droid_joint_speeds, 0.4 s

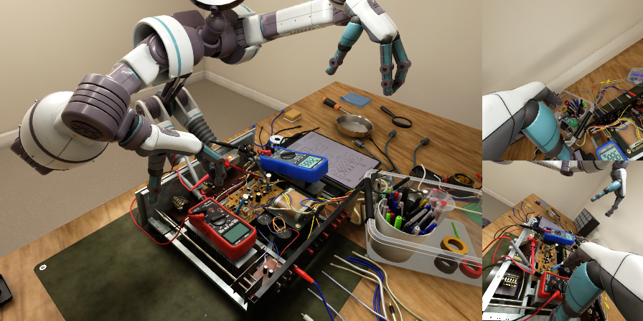R joints 67 70 3 98 108 -98 -51, 625 -521 212, 12 4 -99, 34 94 8, 119, tips 21 -14 152, 30 130 154, 6 130 155. L joints 148 12 -77 83 73 -97 68, 789 -134 408, 0 0 -100, -100 0 0, 119, tips 22 14 152, 30 -130 154, 6 -130 154. Torso joints 273. Camera 1039 -831 667, -52 61 -60, 74 67 5

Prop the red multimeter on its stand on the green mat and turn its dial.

[0.35, -0.02, -0.42, -0.09, 0.02, 0.01, -0.24, 0.00, 0.000, 0.000, 0.000, 0.000, 0.000, 0.000, 0.000, 0.000, 0.000, 0.00, 0.00, 0.00, 0.00, 0.00, 0.00, 0.00, 0.00, 0.000, 0.000, 0.000, 0.000, 0.000, 0.000, 0.000, 0.000, 0.000, -0.001]
